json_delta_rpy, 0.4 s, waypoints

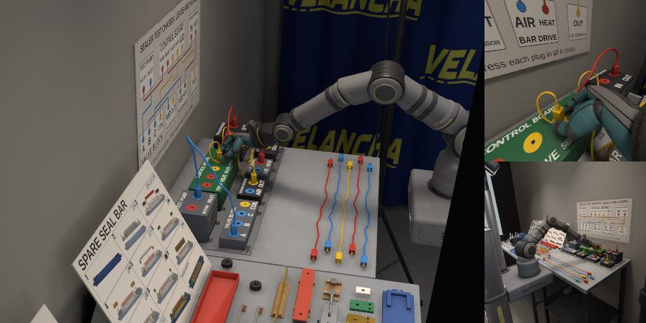R 712 -29 77, 64 40 -66, 50 -86 -3, 9, tips 14 24 104, 13 54 105, 6 37 59. Base. Camera 342 1756 969, 15 -88 -44, -98 -19 3

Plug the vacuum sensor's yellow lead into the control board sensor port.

{"arm": {"position": {"x": 0.2, "y": -0.2, "z": -0.2}, "rotation": {"roll": 0.2, "pitch": -0.1, "yaw": -0.1}, "grip": 0.22, "thumb": {"thumb_x": -1.0, "thumb_y": -4.3, "thumb_z": 0.6}, "index": {"index_x": -1.0, "index_y": 9.0, "index_z": 0.0}, "middle": {"middle_x": 0.0, "middle_y": 0.0, "middle_z": 3.5}}, "base": {"forward": 0.2, "left": -0.2, "turn_left": 0.0}}
